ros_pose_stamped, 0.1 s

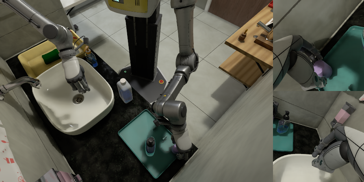R 565 -31 247, 9 18 -98, 83 53 18, 3, tips 17 41 134, 26 60 135, 7 60 135, -11 44 72. L 626 435 40, 0 0 -100, -73 -68 0, 46, tips 14 -20 134, 26 -82 135, 7 -82 135, -11 -43 71. Base. Camera 844 350 856, -47 -22 -85, -36 93 -4
right_pose: {position: {x: 0.5652, y: -0.0305, z: 0.2469}, orientation: {x: -0.471, y: -0.876, z: -0.104, w: 0.002}}
right_gripper: {position: 0.0031}
right_thumb: {thumb_x: 0.0170, thumb_y: 0.0410, thumb_z: 0.1342}
right_index: {index_x: 0.0257, index_y: 0.0604, index_z: 0.1351}
right_middle: {middle_x: 0.0068, middle_y: 0.0602, middle_z: 0.1352}
right_ring: {ring_x: -0.0107, ring_y: 0.0437, ring_z: 0.0715}
left_pose: {position: {x: 0.6263, y: 0.4346, z: 0.0400}, orientation: {x: 0.916, y: -0.400, z: -0.002, w: 0.001}}
left_gripper: {position: 0.0455}
left_thumb: {thumb_x: 0.0136, thumb_y: -0.0200, thumb_z: 0.1338}
left_index: {index_x: 0.0257, index_y: -0.0816, index_z: 0.1353}
left_middle: {middle_x: 0.0065, middle_y: -0.0818, middle_z: 0.1351}
left_ring: {ring_x: -0.0107, ring_y: -0.0432, ring_z: 0.0709}
base: {forward: 0.0000, left: 0.0000, turn_left: 0.000}

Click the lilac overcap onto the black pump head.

right_thumb: {thumb_x: 0.0171, thumb_y: 0.0408, thumb_z: 0.1347}
right_middle: {middle_x: 0.0067, middle_y: 0.0603, middle_z: 0.1352}
right_ring: {ring_x: -0.0106, ring_y: 0.0437, ring_z: 0.0718}
left_pose: {position: {x: 0.6264, y: 0.4346, z: 0.0402}, orientation: {x: 0.917, y: -0.400, z: -0.001, w: 0.001}}
left_gripper: {position: 0.0457}
left_thumb: {thumb_x: 0.0138, thumb_y: -0.0205, thumb_z: 0.1338}
left_index: {index_x: 0.0259, index_y: -0.0811, index_z: 0.1353}
left_middle: {middle_x: 0.0066, middle_y: -0.0821, middle_z: 0.1353}
left_ring: {ring_x: -0.0107, ring_y: -0.0431, ring_z: 0.0709}
